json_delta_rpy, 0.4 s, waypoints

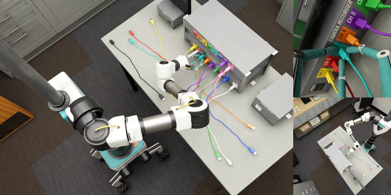R 690 -48 55, 84 -1 -54, -54 3 -84, 23, tips 0 -19 200, 15 8 199, -15 8 199. Base. Camera 144 -612 1428, 11 38 -92, 79 -60 -15

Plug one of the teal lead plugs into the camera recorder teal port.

{"arm": {"position": {"x": -12.2, "y": 1.2, "z": 21.8}, "rotation": {"roll": 0.0, "pitch": 0.1, "yaw": 0.0}, "grip": 0.19, "thumb": {"thumb_x": 0.0, "thumb_y": -2.8, "thumb_z": 0.1}, "index": {"index_x": 5.7, "index_y": 5.6, "index_z": 1.1}, "middle": {"middle_x": -4.4, "middle_y": 3.1, "middle_z": 0.6}}, "base": {"forward": -0.4, "left": -0.6, "turn_left": 0.0}}
